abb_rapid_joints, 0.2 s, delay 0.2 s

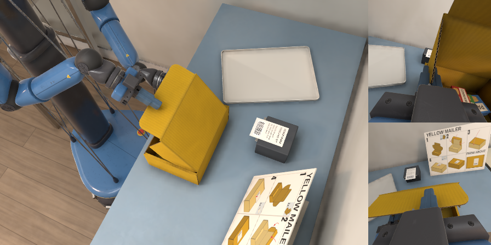R joints -38 -7 126 -27 -65 27, 498 -8 296, 86 15 -50, 17 -99 0, 0. L joints -25 -14 90 -98 -38 107, 516 160 149, 97 22 -11, 23 -97 4, 7. Torso joints 845. Base. Camera 922 -339 1123, -34 34 -88, 82 56 -10
T_ROB_R: MoveAbsJ [-37.5,-7.0,126.1,-26.6,-64.6,26.8], vmax, fine, tool0;
T_ROB_R: g_MoveTo 0.0;
T_ROB_L: MoveAbsJ [-25.4,-14.4,90.0,-97.8,-38.5,107.2], vmax, fine, tool0;
T_ROB_L: g_MoveTo 6.9;
Set_torso [845.0];
Set_base [0.0,0.0,0.0];

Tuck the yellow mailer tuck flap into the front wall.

T_ROB_R: MoveAbsJ [-37.9,-10.4,119.9,-31.2,-53.9,33.6], vmax, fine, tool0;
T_ROB_L: MoveAbsJ [-25.4,-14.4,90.5,-96.3,-38.4,105.9], vmax, fine, tool0;
T_ROB_L: g_MoveTo 0.0;
Set_base [0.2,0.1,0.0];
